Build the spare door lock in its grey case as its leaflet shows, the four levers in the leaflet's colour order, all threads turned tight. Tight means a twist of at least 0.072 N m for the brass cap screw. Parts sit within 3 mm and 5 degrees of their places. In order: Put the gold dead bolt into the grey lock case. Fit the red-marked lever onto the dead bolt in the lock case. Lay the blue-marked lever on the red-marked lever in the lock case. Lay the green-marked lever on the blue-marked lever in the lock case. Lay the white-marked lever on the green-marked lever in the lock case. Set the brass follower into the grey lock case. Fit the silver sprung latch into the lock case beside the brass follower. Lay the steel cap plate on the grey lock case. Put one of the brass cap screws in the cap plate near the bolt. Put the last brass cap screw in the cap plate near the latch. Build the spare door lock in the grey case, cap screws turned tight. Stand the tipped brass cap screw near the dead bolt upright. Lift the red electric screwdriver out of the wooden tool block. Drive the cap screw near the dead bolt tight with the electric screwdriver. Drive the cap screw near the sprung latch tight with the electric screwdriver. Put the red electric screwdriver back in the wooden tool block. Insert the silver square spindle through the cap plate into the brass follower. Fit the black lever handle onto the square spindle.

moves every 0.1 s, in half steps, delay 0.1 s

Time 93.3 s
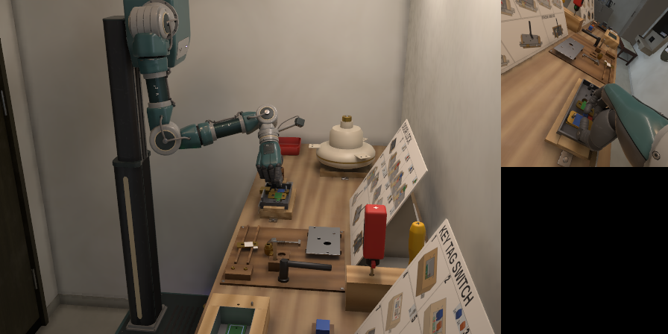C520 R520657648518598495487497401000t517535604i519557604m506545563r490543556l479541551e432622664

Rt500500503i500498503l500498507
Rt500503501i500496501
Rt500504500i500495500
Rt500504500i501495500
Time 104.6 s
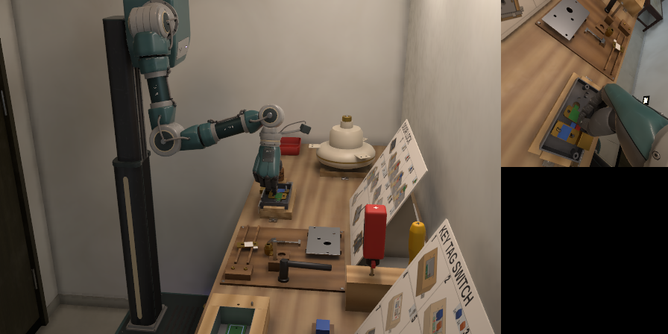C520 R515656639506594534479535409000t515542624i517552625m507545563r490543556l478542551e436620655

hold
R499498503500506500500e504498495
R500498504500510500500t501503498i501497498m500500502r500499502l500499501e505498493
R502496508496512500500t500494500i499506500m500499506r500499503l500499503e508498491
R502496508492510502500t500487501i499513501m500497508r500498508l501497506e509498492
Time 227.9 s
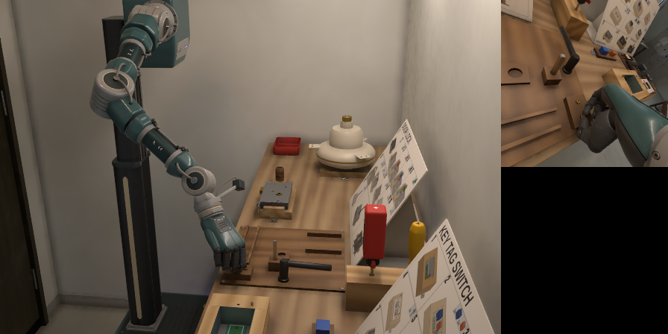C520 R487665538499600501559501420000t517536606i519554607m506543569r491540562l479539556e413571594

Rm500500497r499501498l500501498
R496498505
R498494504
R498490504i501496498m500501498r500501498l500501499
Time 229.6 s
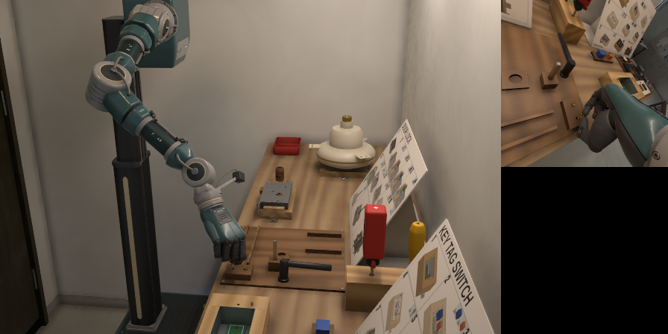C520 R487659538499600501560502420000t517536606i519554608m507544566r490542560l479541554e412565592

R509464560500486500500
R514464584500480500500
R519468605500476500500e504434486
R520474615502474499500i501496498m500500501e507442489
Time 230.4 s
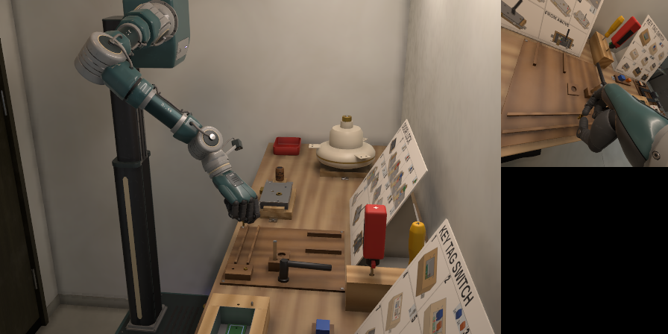C520 R494649571499600501579501439000t518536607i519554608m507544567r490542559l479541554e409548589

R523486616499474498500t500503499i500497498m500500499l500500499
R524488618500474500500m500500501r500500501l500500501
R524490618500474500500m500500502
R523492616500472500500t501504498i501496498m500500501
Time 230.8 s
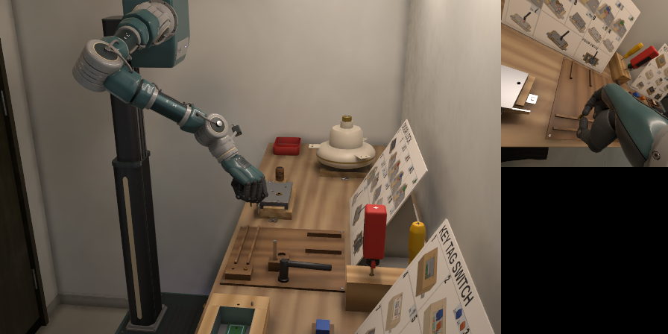C520 R499646594500600500589501454000t517536607i519554608m507544565r490542558l478541552e408553590

R521494617502472499500i501497498
R523496616502472499500t500503499
R523498616499474498500m500500501
R523498616499474498500r500499501l501499501
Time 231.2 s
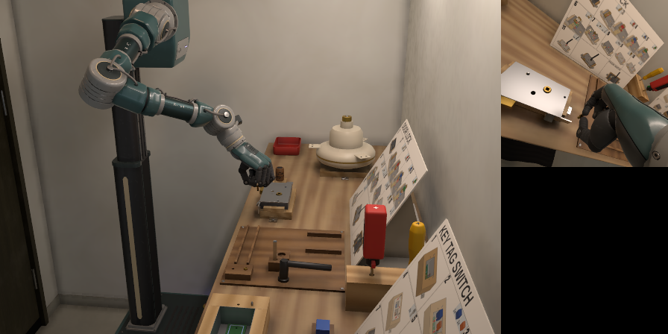C520 R504645617499600500596501472000t518536607i519554608m507544566r490542559l478541554e409566593

R523502616502474499500i500498499
R522508614502474499500
R521518605500478500500
R516526592499484498500
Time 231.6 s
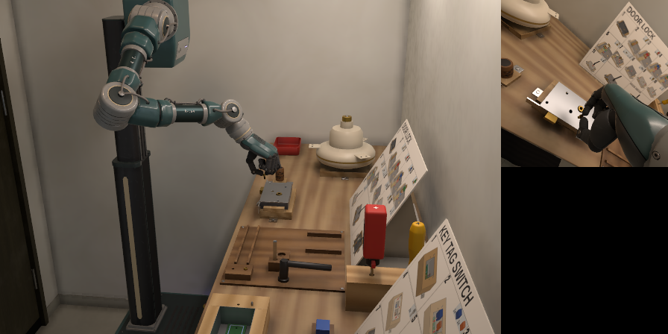C520 R509646640500600500600500491000t517536607i519554608m507544567r490541560l479540554e414582600

R511532567500490500500
R506530543500494500500
R502518520t501503498m500500501
hold
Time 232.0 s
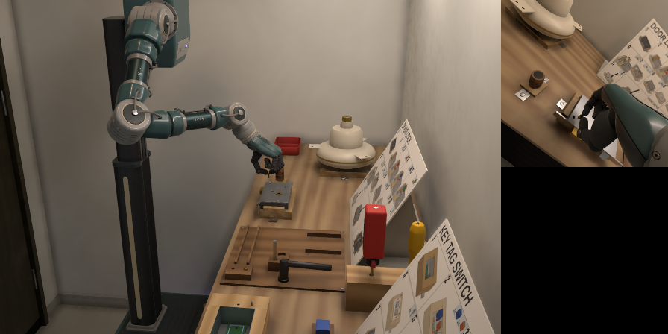C520 R512651655500600500600500499000t517536607i519554608m507544567r490541560l479540554e419594608

R498500501
hold
hold
hold
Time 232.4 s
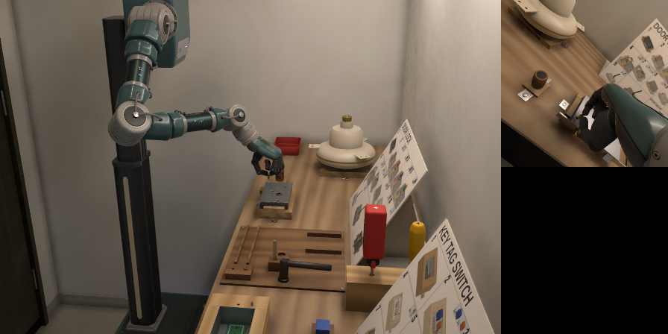C520 R512652655500600500600500500000t517536607i519554608m507544568r490541560l479540554e419594609

hold
R498500501
R498502501
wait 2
R499498503
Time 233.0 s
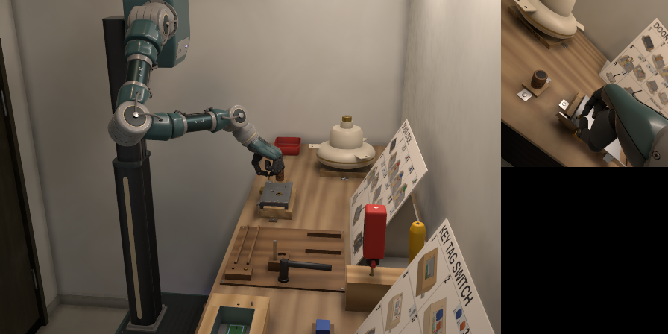C520 R512653655500600500600500500000t517536607i519554608m507544568r490541560l479540554e419594609

hold
R499500503
R501504502
R500506500
R500506500
R500506500
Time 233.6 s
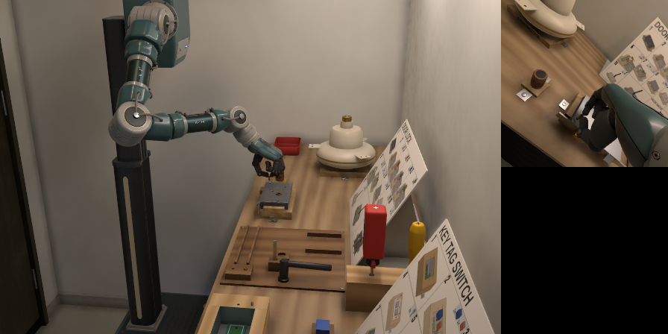C520 R512654655500600500600500500000t517536607i519554608m507544568r490541560l479540554e419595609

R501504502
R501504502
R500504500
R500504500
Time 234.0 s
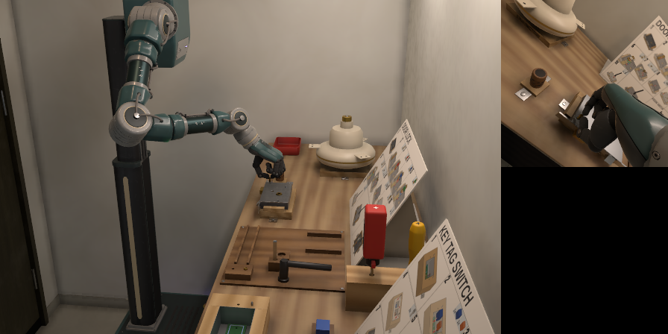C520 R513655655500600500600500500000t517536607i519554608m507544568r490541560l479540554e419595610

hold
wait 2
R498500504
R496502505
R496506505
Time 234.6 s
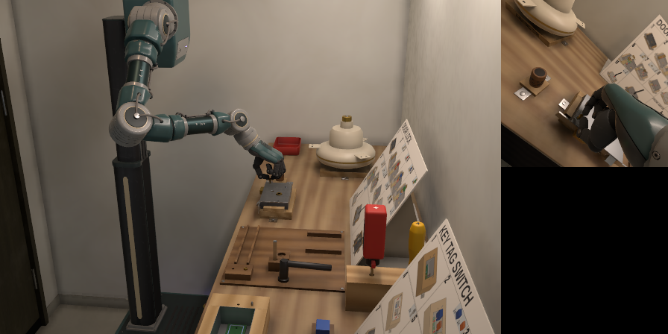C520 R513655654500600500600500500000t517536607i519554608m507544568r490541560l479540554e419595610

R498506504
R497506502
R497506502
Ri500496498m500500499
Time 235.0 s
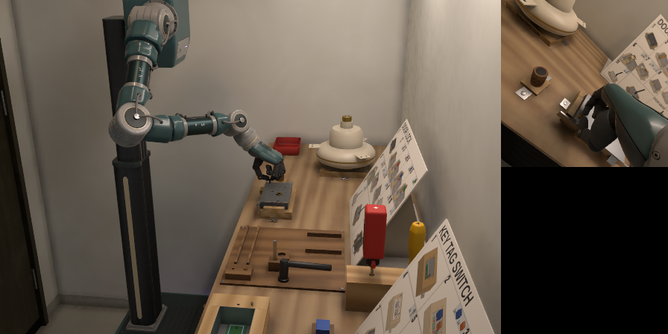C520 R513656655500600500600500500000t518536606i519554608m507544568r490541560l479540554e419596610

Rt500504498r500501499l500501499
R498504501i501495498m500500498r500501498l500501498
Rt501505498m500500497r500501497
Rl500501498
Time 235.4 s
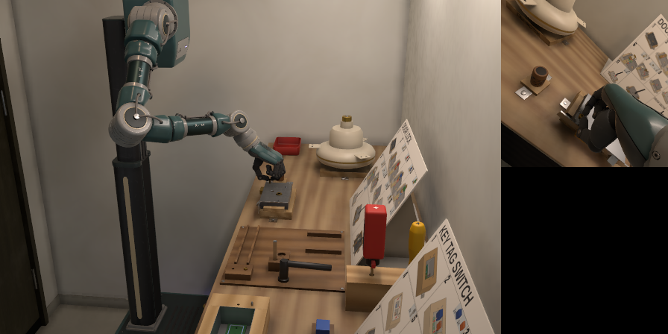C520 R513656655500600500600500500000t517536606i519554607m507544566r490542559l479541553e419596610

Rt500503499i500497499m500500499r500500499l500500499
Rt500501500i499500500m500500502r500500502l500500501
Rt500499500i500501500r500500502
Rt500498500i500502500
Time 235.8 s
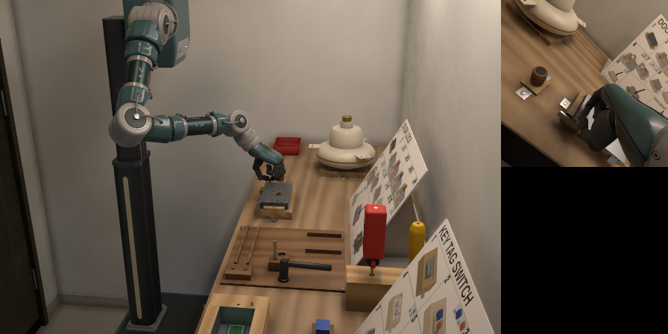C520 R513656655500600500600500500000t517536606i519554607m507544565r490542558l478541553e419596610

Rt500497500i499503500
Rt500496500i499504500
Rt500493501i499509500m500500502r500500502l500500502
Rt500496500m500498504r499500503l500500503
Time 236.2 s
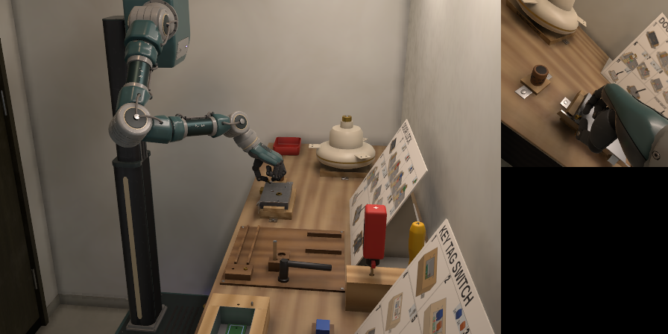C520 R513657654500600500600500500003t517533606i518557607m507544566r490542559l478541553e419596610

Ri499506501m500499504l501498505
Rm499500505l501498503
Rm499501504r500500502l501499503
hold
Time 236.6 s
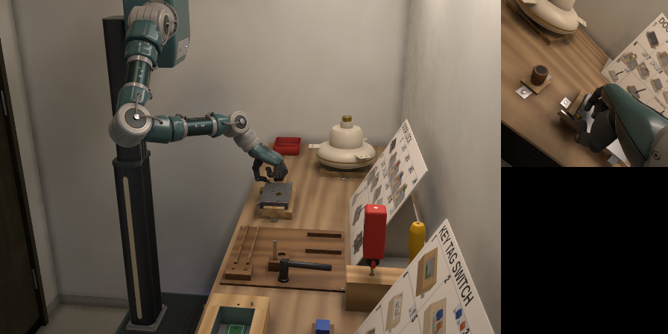C520 R513657655500600500600500500010t517529606i517565608m506543572r490542562l479539558e419596610

R498488497499502498500m500500502r500500502
R495470484499504494500r500499501l500500501
R489458460496510489500r500499501e473462469
R483458431494518482500
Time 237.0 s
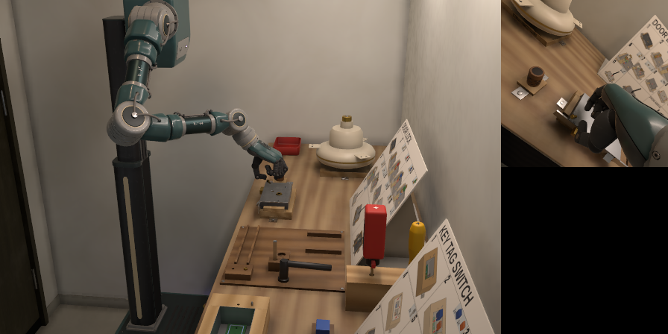C520 R512653652503600500600497498010t517529606i517565608m506543574r490542565l479539559e417595609

R481468412492524479500r500499501
R480480401492526482500
R481490398490526483500
R481498395489524485500
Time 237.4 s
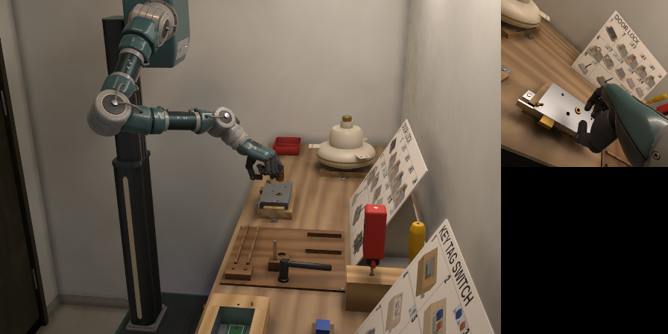C520 R509648633515599493597484482010t517529606i517565608m506543574r490541566l479539560e407586604

R481502395489524485500
R481502395489524485500e457486506
R480504396489526485500e461496513
R481504395488526486500
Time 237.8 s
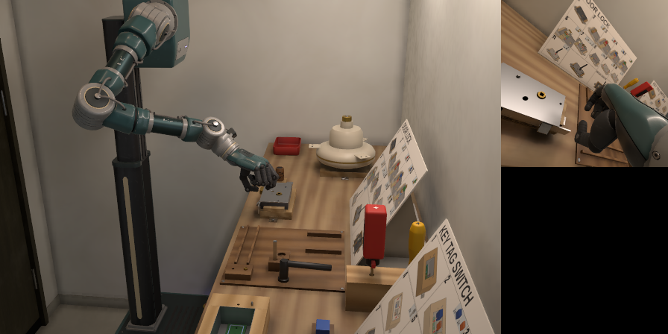C520 R506648611523596483590473467010t517529606i517565608m506543574r490541566l479539560e398581604

R480506394492526491500
R483508394502526499500
R485508391507526505500e513470474
R488508391511526507500
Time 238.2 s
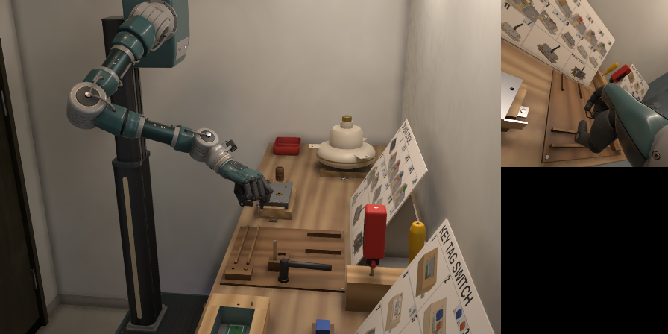C520 R502649589523595477582468452010t517529606i517565608m506543574r490541566l479539560e393581606

R486510392512526509500
R486510392513526511500
R485512393513526511500
R485514393515526510500e551466468
